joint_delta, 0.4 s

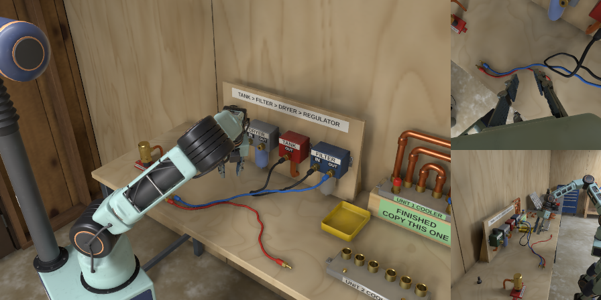R joints 48 48 77 110 -43 45 -19, 527 151 176, 19 36 -91, 89 -46 0, 41. Torso joints 393. Base. Camera -163 -827 992, 48 70 -52, 81 -59 -4

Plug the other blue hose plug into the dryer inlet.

R416539501556468481445500 B500500500
